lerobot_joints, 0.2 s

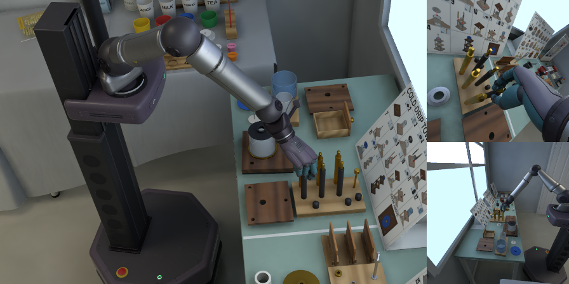R joints 30 57 25 94 72 -26 -72, 628 -135 141, 0 0 -100, 87 -50 0, 11, tips 15 33 124, 24 57 125, 6 60 125, -10 40 63, -21 39 57. Torso joints 784. Base. Camera 726 -1293 1490, -21 66 -72, 97 20 -10
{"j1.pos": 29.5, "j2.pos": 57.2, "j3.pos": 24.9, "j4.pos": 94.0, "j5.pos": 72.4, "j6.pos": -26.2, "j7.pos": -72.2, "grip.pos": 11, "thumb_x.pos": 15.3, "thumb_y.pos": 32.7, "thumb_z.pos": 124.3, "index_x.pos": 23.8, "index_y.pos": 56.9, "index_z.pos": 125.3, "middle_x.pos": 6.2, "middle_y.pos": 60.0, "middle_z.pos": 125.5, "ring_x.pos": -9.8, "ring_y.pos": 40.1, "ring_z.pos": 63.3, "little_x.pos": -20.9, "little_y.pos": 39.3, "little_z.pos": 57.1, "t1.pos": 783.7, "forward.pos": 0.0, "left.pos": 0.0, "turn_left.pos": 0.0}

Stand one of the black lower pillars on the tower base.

{"j1.pos": 29.5, "j2.pos": 57.1, "j3.pos": 24.9, "j4.pos": 94.0, "j5.pos": 72.5, "j6.pos": -26.2, "j7.pos": -72.2, "grip.pos": 0, "thumb_x.pos": 16.0, "thumb_y.pos": 39.5, "thumb_z.pos": 122.3, "index_x.pos": 23.5, "index_y.pos": 54.3, "index_z.pos": 124.9, "middle_x.pos": 6.5, "middle_y.pos": 56.8, "middle_z.pos": 123.8, "ring_x.pos": -9.8, "ring_y.pos": 41.1, "ring_z.pos": 60.0, "little_x.pos": -21.0, "little_y.pos": 40.3, "little_z.pos": 54.3, "t1.pos": 783.7, "forward.pos": 0.0, "left.pos": 0.0, "turn_left.pos": 0.0}
